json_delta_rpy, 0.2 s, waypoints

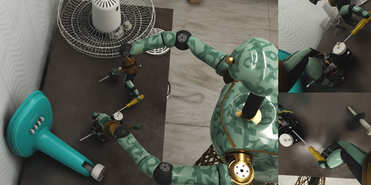R 418 -170 49, -55 72 -43, 33 -28 -90, 12, tips 13 26 105, 17 50 105, 4 50 106. L 531 -37 49, 13 -11 -99, -68 72 -17, 71, tips 4 1 103, 19 -84 106, 4 -81 105. Camera 373 714 1615, 2 -50 -86, -100 -9 3

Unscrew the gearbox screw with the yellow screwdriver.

{"right": {"position": {"x": 0.6, "y": -0.4, "z": -0.2}, "grip": 0.00, "thumb": {"thumb_x": 1.6, "thumb_y": 11.8, "thumb_z": -3.3}, "index": {"index_x": -0.4, "index_y": -8.7, "index_z": -2.7}, "middle": {"middle_x": 0.0, "middle_y": -2.3, "middle_z": -0.8}}, "left": {"position": {"x": -0.6, "y": -0.8, "z": -4.4}, "rotation": {"roll": -0.3, "pitch": 0.0, "yaw": -0.2}, "grip": 0.69, "thumb": {"thumb_x": 11.0, "thumb_y": -47.9, "thumb_z": -9.9}, "index": {"index_x": -2.0, "index_y": 30.7, "index_z": 1.8}, "middle": {"middle_x": -0.2, "middle_y": 17.2, "middle_z": -1.5}}}
